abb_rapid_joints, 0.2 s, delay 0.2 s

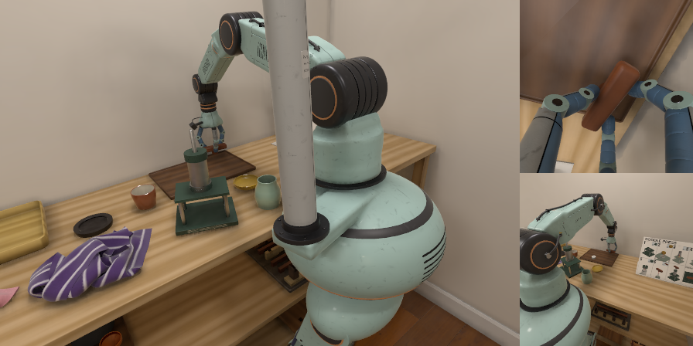R joints 12 64 56 1 55 9, 651 -138 865, 1 -1 -100, 93 -36 1, 41, tips 0 -17 150, 28 19 146, -28 19 147. Torso joints 322. Base. Camera -321 527 1300, 66 -61 -44, -70 -71 -7
MoveAbsJ [11.7,63.8,56.5,0.7,55.5,8.8], vmax, fine, tool0;
g_MoveTo 41.0;
Set_thumb [0.0,-17.4,149.8];
Set_index [28.1,19.3,146.2];
Set_middle [-27.9,19.5,146.6];
Set_torso [322.1];
Set_base [0.0,0.0,0.0];

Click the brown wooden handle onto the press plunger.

MoveAbsJ [10.8,58.0,64.1,0.6,53.7,10.0], vmax, fine, tool0;
g_MoveTo 26.0;
Set_thumb [0.0,0.2,140.9];
Set_index [26.1,9.3,144.4];
Set_middle [-25.5,9.0,144.8];
Set_base [-0.1,0.2,0.0];
